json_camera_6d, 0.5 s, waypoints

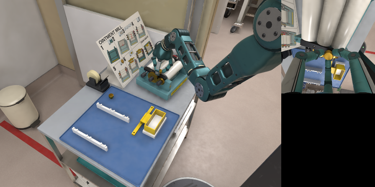R 96 -118 1044, -10 69 72, 61 61 -50, 26, tips 0 -21 151, 19 11 151, -18 11 152. Base. Camera 825, 0 -70 -72
{"arm": {"position": [0.096, -0.118, 1.044], "rotation": [0.784, -0.391, 0.482, 0.613, 0.607, -0.505], "gripper": 0.026, "thumb": [0.000, -0.021, 0.151], "index": [0.019, 0.011, 0.151], "middle": [-0.018, 0.011, 0.152]}, "base": [0.000, 0.000, 0.000]}

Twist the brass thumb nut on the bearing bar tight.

{"arm": {"position": [0.097, -0.117, 1.044], "rotation": [0.477, -0.603, 0.639, 0.874, 0.400, -0.276], "gripper": 0.030, "thumb": [0.000, -0.024, 0.152], "index": [0.019, 0.012, 0.152], "middle": [-0.021, 0.012, 0.152]}, "base": [0.000, 0.000, 0.000]}
